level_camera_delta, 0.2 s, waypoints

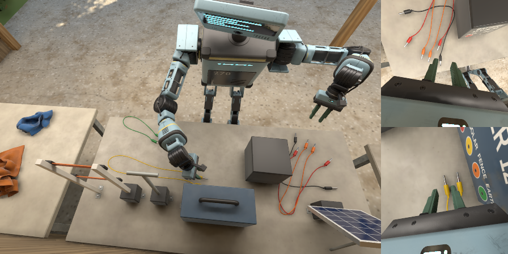R 20 936 280, 41 91 -8, -19 0 -98, 31. L 568 764 489, -18 94 -31, -87 -1 49, 31. Base. Camera 997, -2 86 50, 100 2 0

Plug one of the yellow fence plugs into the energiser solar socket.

R495542497500500500500 L499501501501500500500 B500500500
